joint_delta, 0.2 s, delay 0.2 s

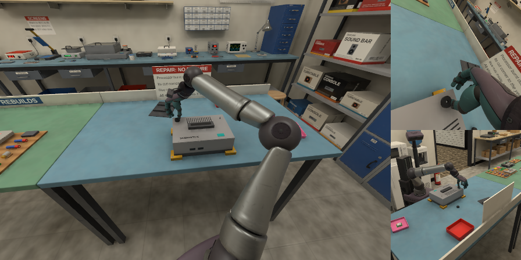R joints 56 46 88 70 -41 66 -11, 622 -36 964, 0 0 -100, 88 47 0, 29, tips 8 22 124, 25 65 125, 6 67 125, -10 42 56, -22 42 51. Torso joints 441. Base. Head -24 37. Camera 22 116 1341, 73 -32 -61, -41 -91 0

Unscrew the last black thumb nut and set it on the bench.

R532474518553515478527493t511507499i500500500m500500500r499501500l500500500 B500500501
